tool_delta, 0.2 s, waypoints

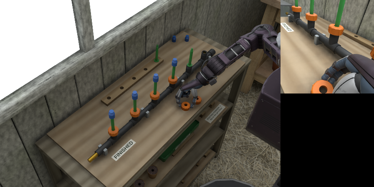R 197 1051 895, -10 86 -49, -98 0 20, 35, tips 13 15 105, 20 63 106, 5 62 106, -8 34 55, -18 33 50. Base. Camera 1960, 0 74 67, 100 -1 0

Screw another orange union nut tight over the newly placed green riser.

R500500500500500500486t500501500i500495500m500500500r500500500l500500500 B500500500
